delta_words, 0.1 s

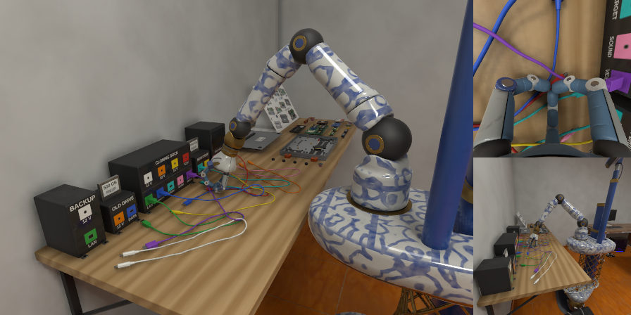R -105 489 1028, -42 91 2, -41 -21 89, 5, tips 0 -12 132, 7 4 129, -9 7 131. Base. Camera 494, -1 34 94, 100 4 0

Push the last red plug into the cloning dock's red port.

R right 9 up 5 near 1 tipaway 0 close 5t500503498i498499500m503497497 B500500500
